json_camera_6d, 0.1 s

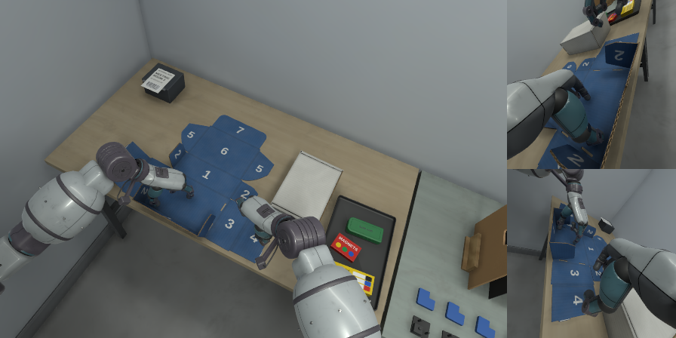R -6 159 956, -13 42 90, -53 -80 29, 34, tips 23 21 138, 23 96 140, 9 54 93. L -256 94 1067, -7 54 84, -95 20 -22, 55, tips 22 -5 153, 21 -108 154, 8 -54 91. Base. Camera 987, 8 -54 -84
{"right": {"position": [-0.006, 0.159, 0.956], "rotation": [-0.836, 0.440, -0.328, -0.532, -0.795, 0.291], "gripper": 0.034, "thumb": [0.023, 0.021, 0.138], "index": [0.023, 0.096, 0.140], "middle": [0.009, 0.054, 0.093]}, "left": {"position": [-0.256, 0.094, 1.067], "rotation": [0.287, 0.818, -0.498, -0.955, 0.204, -0.216], "gripper": 0.055, "thumb": [0.022, -0.005, 0.153], "index": [0.021, -0.108, 0.154], "middle": [0.008, -0.054, 0.091]}, "base": [0.000, 0.000, 0.000]}

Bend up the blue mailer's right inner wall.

{"right": {"position": [0.027, 0.166, 0.978], "rotation": [-0.688, 0.569, -0.450, -0.701, -0.681, 0.211], "gripper": 0.034, "thumb": [0.023, 0.021, 0.138], "index": [0.024, 0.096, 0.140], "middle": [0.008, 0.054, 0.093]}, "left": {"position": [-0.259, 0.104, 1.083], "rotation": [0.287, 0.817, -0.500, -0.956, 0.210, -0.205], "gripper": 0.052, "thumb": [0.022, -0.009, 0.154], "index": [0.021, -0.107, 0.155], "middle": [0.008, -0.054, 0.091]}, "base": [0.000, 0.000, 0.000]}
